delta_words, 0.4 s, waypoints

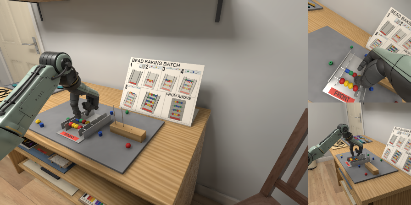R -307 358 604, -19 98 -7, 46 15 87, 11, tips 19 35 149, 20 78 150, 8 52 89, -13 49 79. Base. Camera 1208, 0 45 89, 100 -1 0

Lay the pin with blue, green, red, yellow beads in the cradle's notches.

R left 1 down 6 away 1 tipaway 1 ccw 1 tipright 1 open 1t500500500i500500500m500501500r500500500 B500500500
